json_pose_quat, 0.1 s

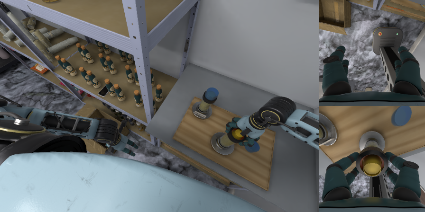R 392 -250 172, 0 0 -100, -57 -82 0, 54, tips 19 -34 130, 19 36 131, -19 35 131, -19 -34 131. L 199 238 82, 0 0 -100, 0 -100 0, 112, tips 19 66 131, 19 -66 131, -19 -66 131, -19 66 131. Base. Camera 117 21 727, 48 16 -86, 31 -95 0
{"right": {"position": [0.392, -0.250, 0.172], "rotation": [0.000, -0.955, 0.296, 0.001], "gripper": 0.054, "thumb": [0.019, -0.034, 0.130], "index": [0.019, 0.036, 0.131], "middle": [-0.019, 0.035, 0.131], "ring": [-0.019, -0.034, 0.131]}, "left": {"position": [0.199, 0.238, 0.082], "rotation": [0.001, 1.000, 0.000, -0.001], "gripper": 0.112, "thumb": [0.019, 0.066, 0.131], "index": [0.019, -0.066, 0.131], "middle": [-0.019, -0.066, 0.131], "ring": [-0.019, 0.066, 0.131]}, "base": [0.000, 0.000, 0.000]}

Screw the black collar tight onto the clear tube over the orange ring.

{"right": {"position": [0.392, -0.250, 0.173], "rotation": [0.000, -0.810, 0.586, 0.001], "gripper": 0.039, "thumb": [0.018, -0.014, 0.126], "index": [0.019, 0.003, 0.122], "middle": [-0.019, 0.004, 0.122], "ring": [-0.019, -0.004, 0.122]}}
